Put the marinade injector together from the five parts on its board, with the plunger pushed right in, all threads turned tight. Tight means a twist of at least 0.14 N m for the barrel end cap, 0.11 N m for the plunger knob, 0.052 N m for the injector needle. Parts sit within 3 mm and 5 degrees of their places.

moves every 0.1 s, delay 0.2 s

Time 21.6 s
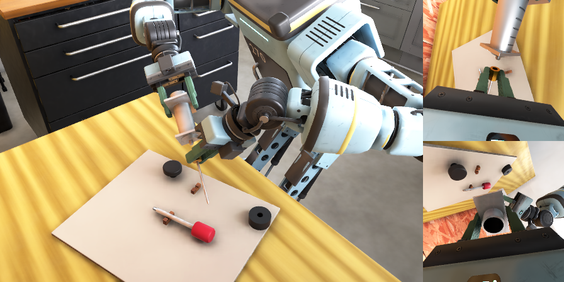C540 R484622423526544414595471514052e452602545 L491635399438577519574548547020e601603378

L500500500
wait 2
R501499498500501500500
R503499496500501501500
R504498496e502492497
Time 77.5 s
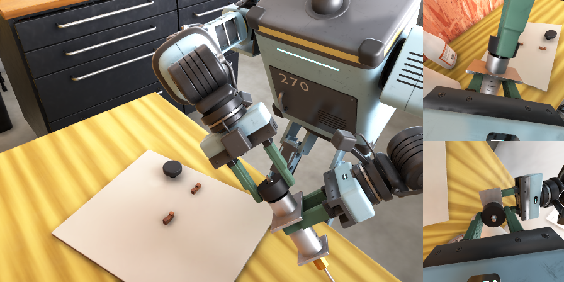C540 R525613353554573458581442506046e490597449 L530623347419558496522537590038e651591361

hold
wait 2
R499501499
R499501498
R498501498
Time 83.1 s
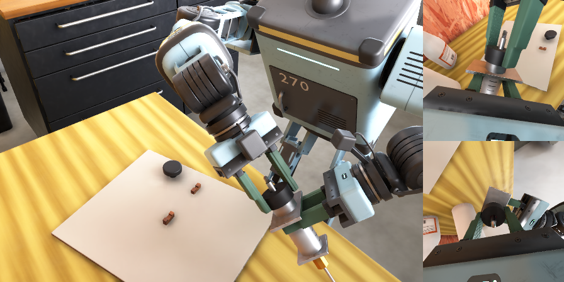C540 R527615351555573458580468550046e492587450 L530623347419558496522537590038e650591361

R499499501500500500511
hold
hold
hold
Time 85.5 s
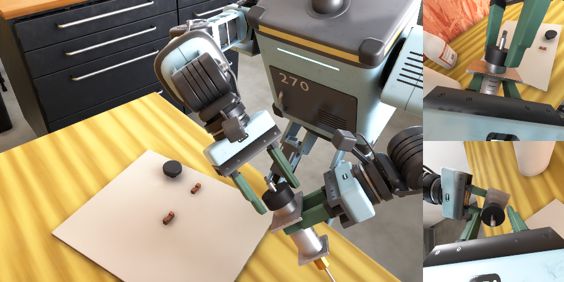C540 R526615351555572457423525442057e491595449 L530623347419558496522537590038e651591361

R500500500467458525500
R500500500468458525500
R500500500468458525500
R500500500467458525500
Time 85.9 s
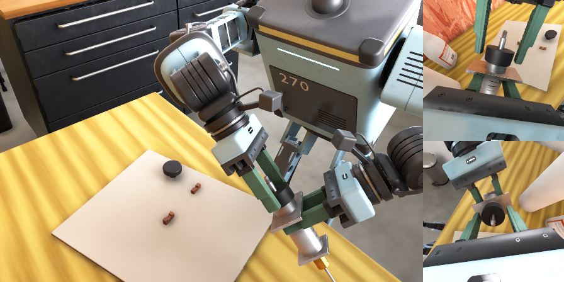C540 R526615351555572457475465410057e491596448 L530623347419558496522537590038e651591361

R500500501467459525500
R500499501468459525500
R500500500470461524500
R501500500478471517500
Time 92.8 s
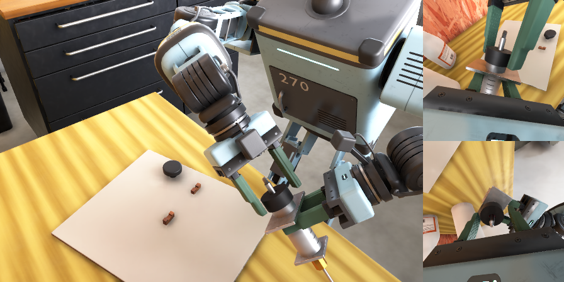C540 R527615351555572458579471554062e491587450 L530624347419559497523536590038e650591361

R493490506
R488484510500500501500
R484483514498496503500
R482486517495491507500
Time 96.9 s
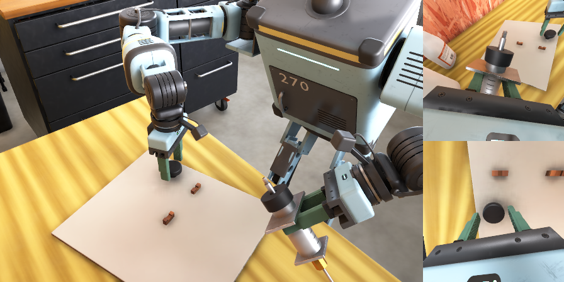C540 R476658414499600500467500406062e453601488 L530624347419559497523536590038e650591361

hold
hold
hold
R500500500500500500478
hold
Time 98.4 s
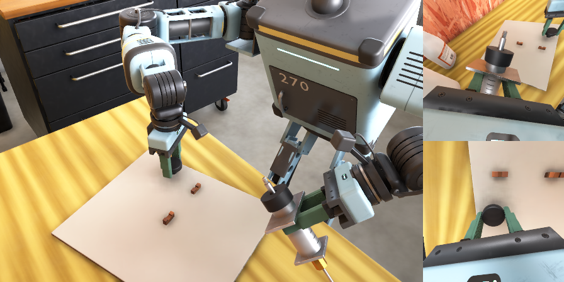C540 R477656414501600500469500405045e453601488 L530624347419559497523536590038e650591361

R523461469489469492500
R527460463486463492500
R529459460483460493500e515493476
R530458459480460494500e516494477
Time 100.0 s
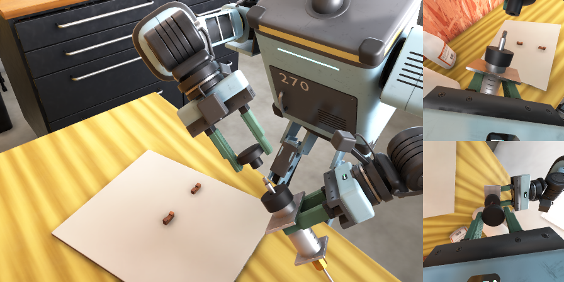C540 R517602359555571456582443509045e483593454 L530624347419559497523536590038e650591361

hold
hold
R500503499
R501505497500500501500
R502506495
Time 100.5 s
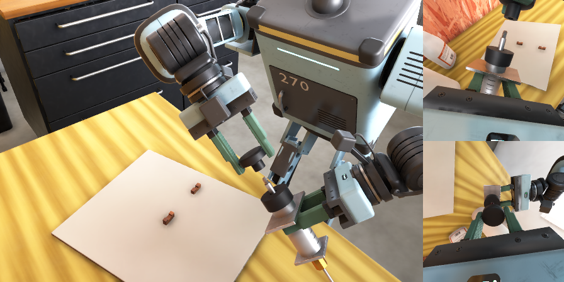C540 R517603359555571456582443509045e483593454 L530624347419559497523536590038e650591361

R503506496
R503505497
R502503498
R502503498
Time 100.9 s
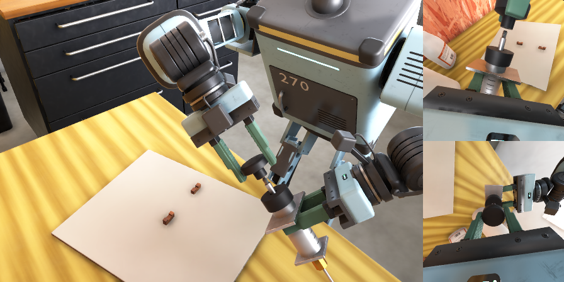C540 R518606357554572456582444509045e485594452 L530624347419559497523536590038e650591361

R503504498
R504504498
R503504498502501499500
R502503498508510494500
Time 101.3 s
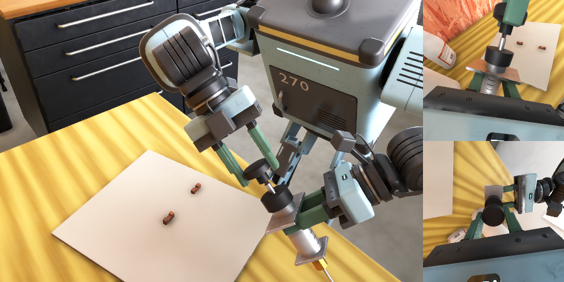C540 R519607356554572456582444509045e485595452 L530624347419559497523536590038e650591361

R502503499516520488500
R502503499523529483500
R502502499528536479500
R502502499530539477500
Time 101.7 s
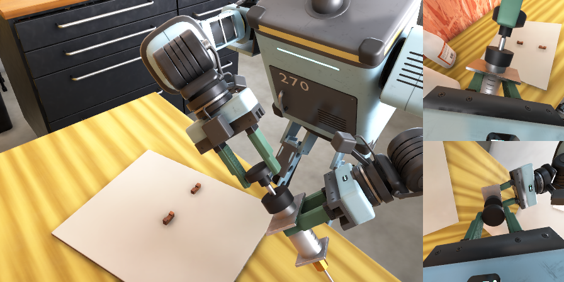C540 R520608355555572457573434482045e486595451 L530624347419559497523536590038e650591361

R502503499531539477500
R502502500531539477500
R503502500531539477500
R503502500531539476500
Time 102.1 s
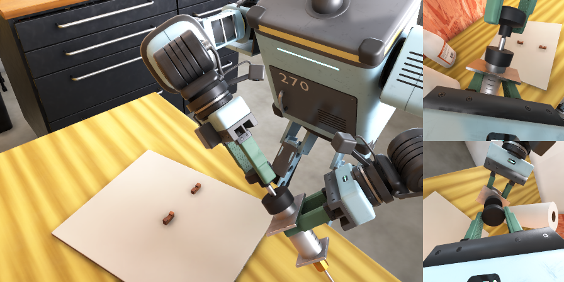C540 R520608355554572457521439423045e487594451 L530624347419559497523536591038e650591361

R503501499531539476500
R503501499531539476500
R503502499530539477500
R502502499530539477500
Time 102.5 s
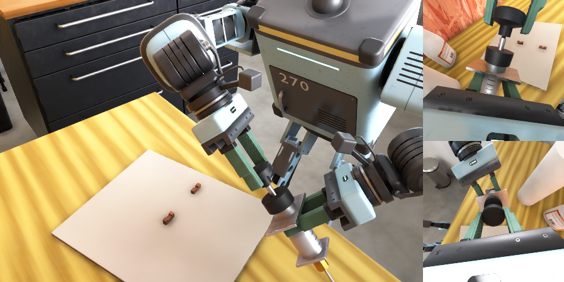C540 R520608355555573458454484413045e487592451 L530624347419559497522536591038e650591361

R502502500530539476500
R502502500530539476500
R503502500531539476500
R503501499531539476500
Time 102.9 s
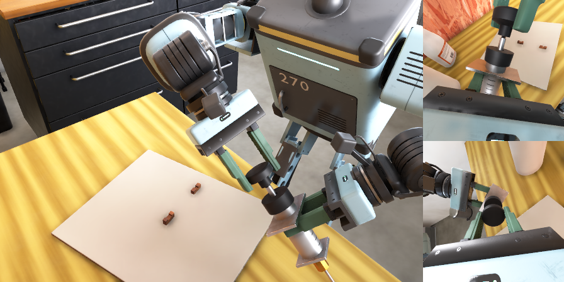C540 R520608355555572458418538458045e487591452 L530624347420560497523536591038e650591361

R503501499530539476500
R502501499530539476500e499495502
R502501499530539475500
R502501499530539476500
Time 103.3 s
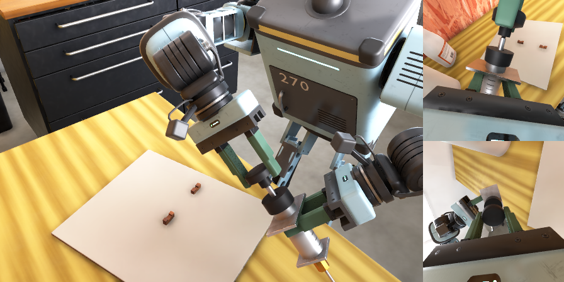C540 R520608355555572458434568531045e486589452 L530624347420560496523536590038e650590361

R502501499530539476500
R501500500530540476500
R500500500530540476500
R500500500530540476500
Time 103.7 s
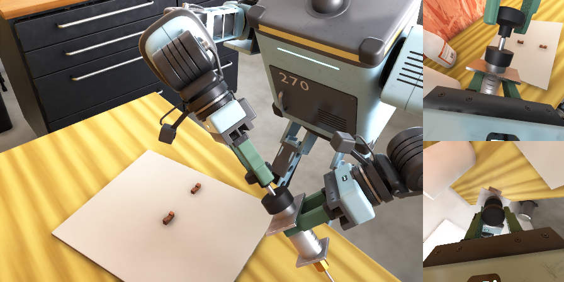C540 R520608355555572458493554584045e486587453 L530624347420560497523536590038e650590361

R500500500530540476500
R500500500530540477500
R500500500529538478500
R499500500522529483500
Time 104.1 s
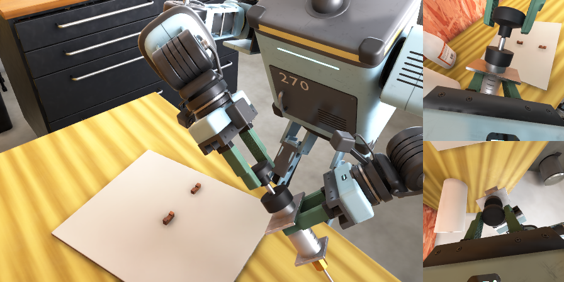C540 R520608356555571457558505582045e486584455 L530624347419559497524537590038e650590361

R499500501514519489500
R499500501507510495500
hold
hold
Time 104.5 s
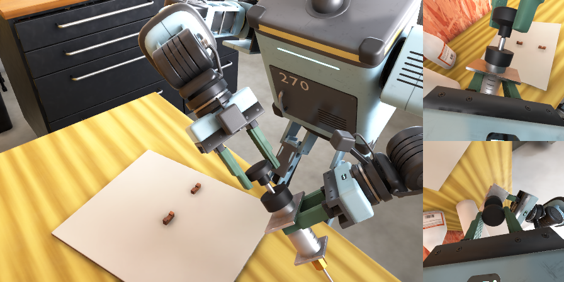C540 R519607356555571456580469551045e485582455 L530624347419559497524537590038e650590361

R500500500500500500511
hold
hold
R500499500
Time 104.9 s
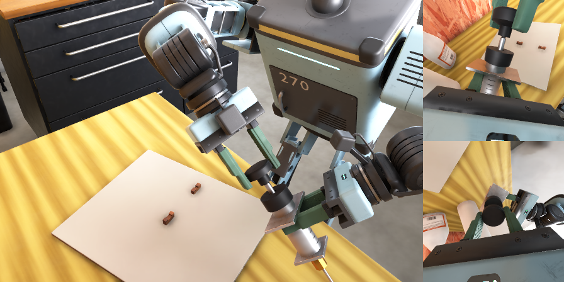C540 R519607356555571457581468550053e485582455 L530624347419559497523537590038e650590361

R500499500499498502500
R500500500492490506500
R501500500484480512500
R500500500476470518500
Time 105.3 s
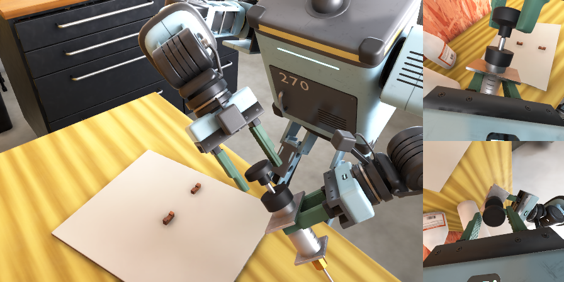C540 R519607356555572457580471553056e486582455 L530624347419559497523536590038e650590361

R500500500471463523500
R500500500468460525500
R501500500467458526500
R500500501468458526500
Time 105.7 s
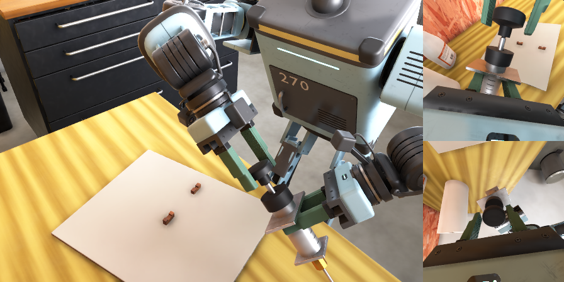C540 R519607356555571456546518587056e485584455 L530624347419559497523536590038e650590361

R500499500468459525500
R500500500467459525500
R500500500467459525500
R500499501468459526500
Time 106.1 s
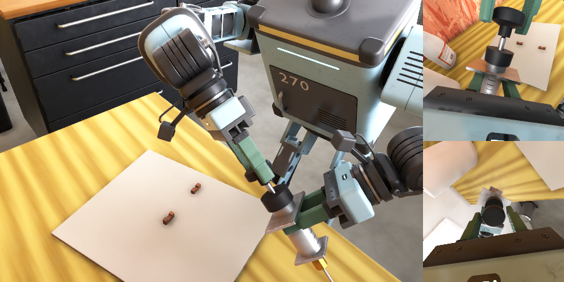C540 R519607356555571457475564573056e485587454 L530624347419559497523536590038e650590361

R500500501468459526500
R501500500467458525500
R500500500467458525500
R500500500467459526500
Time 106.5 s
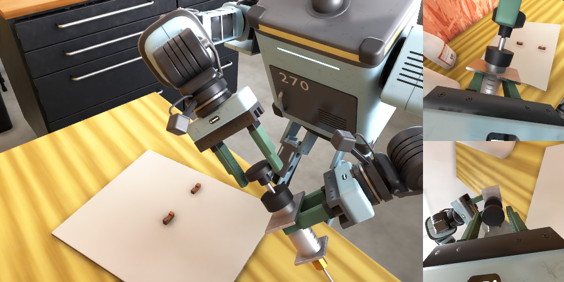C540 R519607356555571457422563505056e485590453 L530624347419559497523536590038e650590361

R501500500468459526500
R501500500468459525500
R500500500467458525500
R499500501467458525500
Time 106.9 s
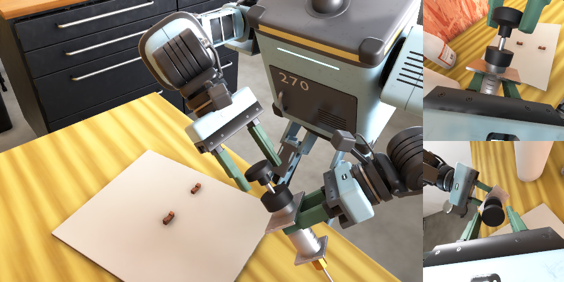C540 R520607356555572457427515433056e485592453 L530624347419559497523536590038e650590361

R500500501468459526500
R501500500468459526500
R501499500467458525500
R500500500467458525500
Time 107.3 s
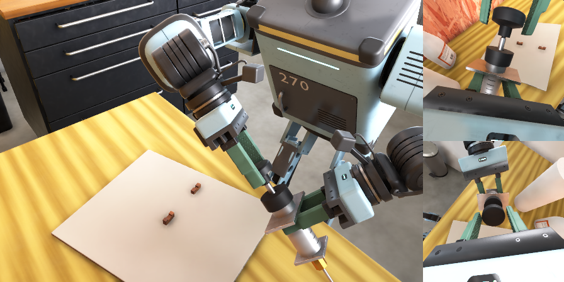C540 R519607356555572457487457411056e485594452 L530624347419559497523536590038e650590361

R499500500468459526500
R500500500468459526500
R500500500469461524500
R500500501478472517500
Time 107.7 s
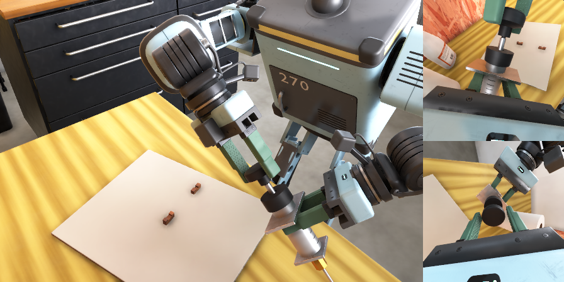C540 R519607356555572457556430455056e486595451 L530624347419559497523536590038e650590361

R500500501488484510500
R500499500495493504500
R501499500498498501500
hold
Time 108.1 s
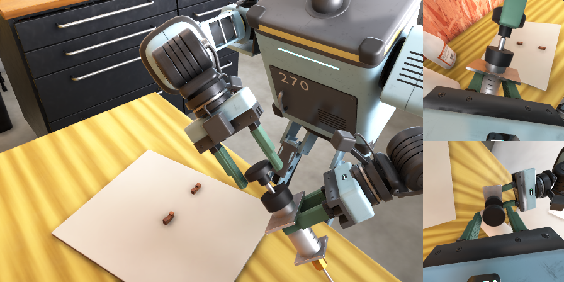C540 R519608356555572457579439499056e486596451 L530624347419559497523536590038e650590361

hold
R500500500501500500485
hold
R500500500500500500500
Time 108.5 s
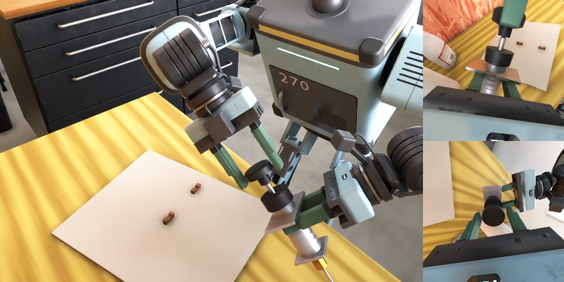C540 R519607356555572457579439500056e486596451 L530624347419559497523536590038e650590361

hold
R499500501501502499500
R500500501507510494495
R500500500515520488500
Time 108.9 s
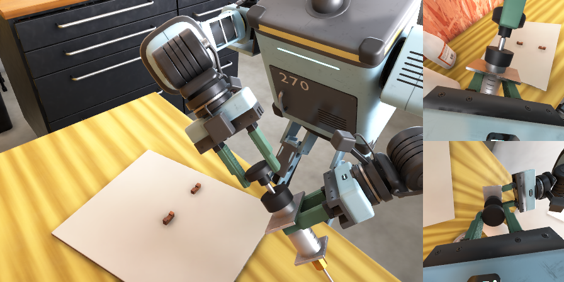C540 R520607356555572457579439500044e487596451 L530624347419559497523536590038e650590361

R500500500523529482500 L501499500
R500499500528535478500
R500499500530538477500e499494503
R500499501530539476500
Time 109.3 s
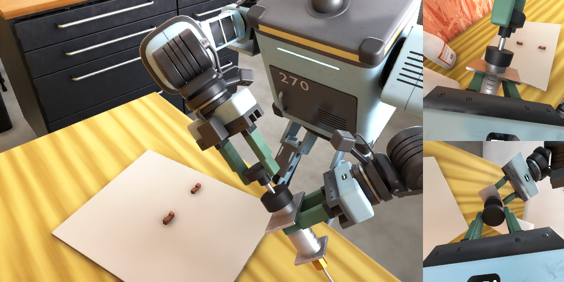C540 R520608356555572457558430458044e486595451 L530624347419559497523536590038e650590361

R500499501530539476500
R500499500530538476500
R500500500530538476500
R500500500530539476500
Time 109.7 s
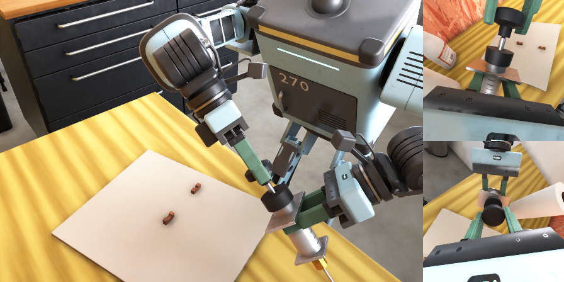C540 R520607356555572457495452413044e485593452 L530623347419559497523536590038e650591361

R500499501530539476500
R500499501530539476500
R500499500530538476500
R500499500530538476500
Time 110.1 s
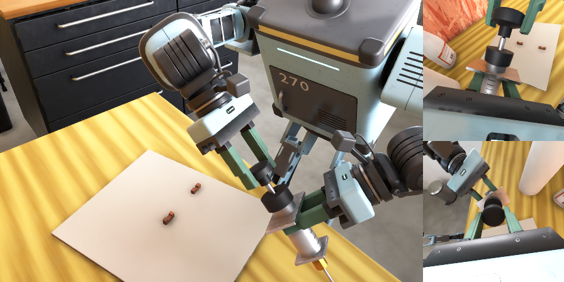C540 R520608356555572456434504425044e485592453 L530624347419559497523536590038e650591361

R500499500530539476500
R500499501530539476500 L500499501499501501500
R500499501530538475500
R500499500529538475500
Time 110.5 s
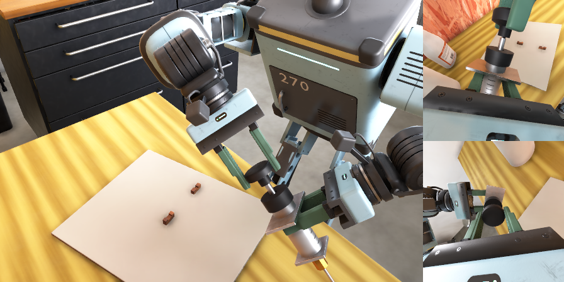C540 R520608356554572457417554486044e485590453 L530624347419559497523536590038e650590361

R500499500529539475500
R500499500529539475500
R500499500529539475500
R500499500529539475500
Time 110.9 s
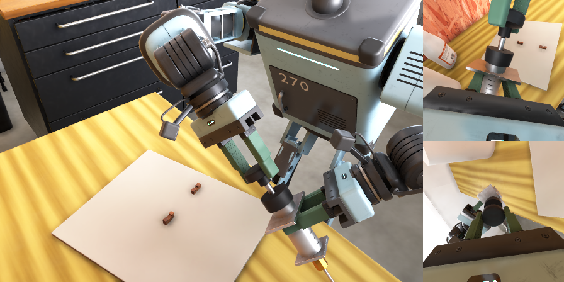C540 R519608356554572457453568556044e485588454 L530624347419559496523537590038e650590361

R500499500529539476500
R500499499529539476500e501492501
R500499499529539476500 L501499500
R500500500529539476500
